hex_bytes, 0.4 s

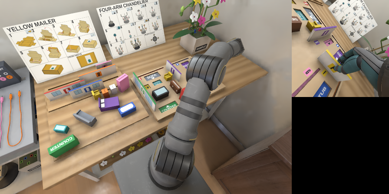R 304 534 600, 4 100 3, -56 0 83, 4, tips 13 32 105, 18 49 105, 3 48 106. Base. Camera 613, 0 80 60, 100 0 0

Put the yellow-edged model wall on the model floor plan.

7E28018287F9844802FE6800800800800800800800800800800800800
